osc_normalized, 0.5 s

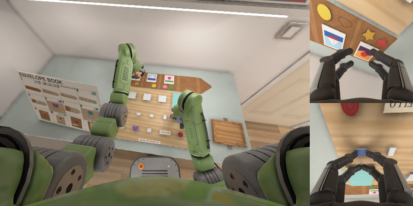R 385 -142 39, 20 -2 -98, 14 99 0, 18, tips 18 -16 147, 18 18 147, -18 7 144, -18 -7 143. L 687 124 65, 34 -4 -94, -24 96 -13, 40, tips 18 28 146, 18 -28 146, -18 -28 146, -18 28 146. Base. Head 0 60. Camera 100 0 688, 50 0 -87, 0 -100 0

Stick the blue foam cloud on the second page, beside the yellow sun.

[-0.001, 0.001, 0.004, 0.000, 0.000, 0.000, 0.95, 0.000, 0.000, 0.000, 0.000, 0.000, 0.000, 0.000, 0.000, 0.000, 0.000, 0.000, 0.000, 0.084, 0.265, -0.210, -0.069, -0.076, 0.210, 0.36, 0.000, 0.000, 0.000, 0.000, 0.000, 0.000, 0.000, 0.000, 0.000, 0.000, 0.000, 0.000, 0.000, 0.000, 0.000, 0.000, 0.000]
